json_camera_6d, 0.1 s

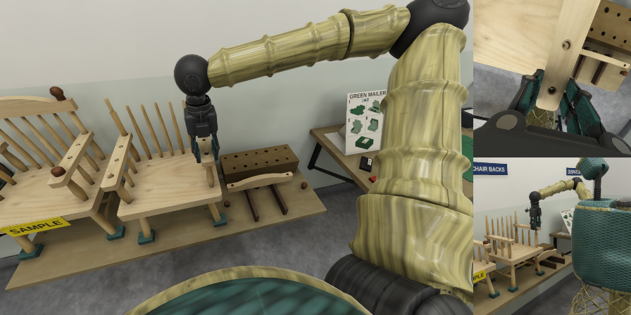R -95 -16 566, 0 73 69, 97 -16 17, 40. Base. Head -24 43. Camera 779, 0 -73 -68
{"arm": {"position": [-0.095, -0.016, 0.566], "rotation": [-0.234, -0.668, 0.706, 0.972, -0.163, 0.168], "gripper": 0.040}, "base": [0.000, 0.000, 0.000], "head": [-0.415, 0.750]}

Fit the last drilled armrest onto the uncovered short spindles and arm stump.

{"arm": {"position": [-0.095, -0.005, 0.575], "rotation": [-0.236, -0.670, 0.704, 0.972, -0.164, 0.170], "gripper": 0.000}, "base": [0.000, 0.000, 0.000], "head": [-0.413, 0.749]}
